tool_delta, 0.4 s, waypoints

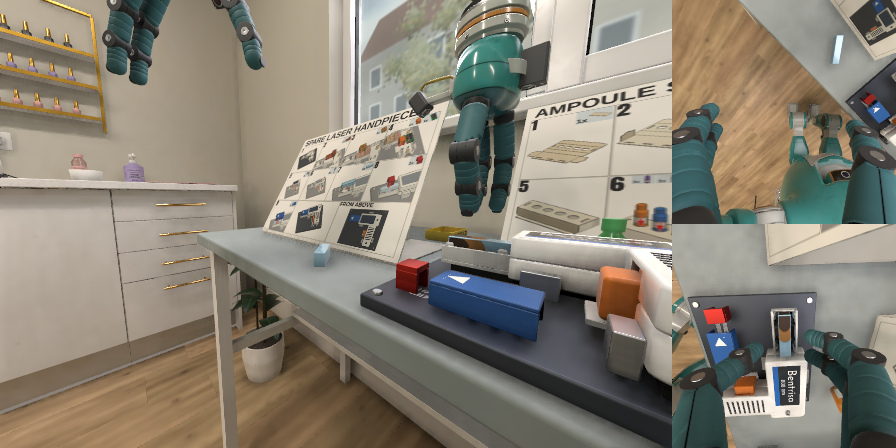R 155 2 245, 2 100 2, 72 -3 69, 42, tips 0 -30 145, 12 29 147, -12 29 147. L -157 -145 257, 0 100 0, 99 0 -14, 126, tips 0 75 145, 12 -74 147, -12 -74 147. Base. Camera 96, 0 12 99, 100 0 0

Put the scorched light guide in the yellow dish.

R499503504500499501501t500500500i500499500m500500500 L500500500 B500500500
